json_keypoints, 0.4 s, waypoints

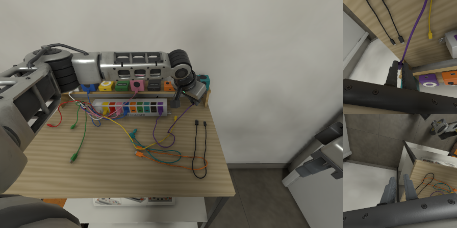R 392 -167 194, 11 14 -98, -78 63 0, 19. L 578 150 149, 47 -16 -87, 32 95 0, 11. Base. Head 25 42. Camera 116 35 504, 67 31 -67, 42 -91 0
{"right": {"points": [378.7, -183.6, 311.9, 407.2, -179.2, 193.8, 376.9, -154.9, 193.8]}, "left": {"points": [521.7, 168.6, 252.8, 583.2, 164.5, 148.7, 573.3, 135.3, 148.6]}, "base": [0.0, 0.0, 0.000], "head": [0.435, 0.734]}

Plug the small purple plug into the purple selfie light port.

{"right": {"points": [378.8, -183.7, 312.0, 407.2, -179.3, 193.8, 377.0, -154.9, 193.9]}, "left": {"points": [555.0, 163.4, 242.8, 609.9, 190.2, 139.0, 615.5, 171.0, 138.9]}}
